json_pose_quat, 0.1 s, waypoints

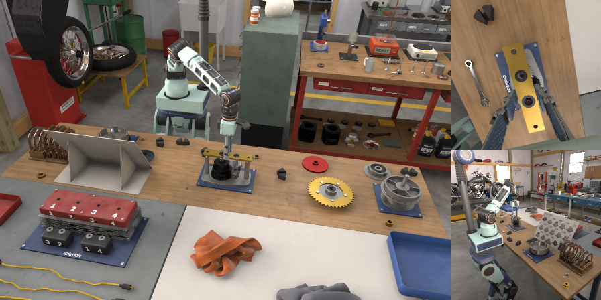R 510 375 161, 0 -1 -100, 100 -2 0, 43. Base. Camera 1823 559 1111, -81 -12 -58, -17 99 3
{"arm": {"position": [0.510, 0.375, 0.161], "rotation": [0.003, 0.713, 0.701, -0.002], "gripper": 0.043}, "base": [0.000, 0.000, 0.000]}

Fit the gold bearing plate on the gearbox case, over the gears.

{"arm": {"position": [0.510, 0.373, 0.154], "rotation": [-0.001, 0.716, 0.698, -0.003], "gripper": 0.034}}
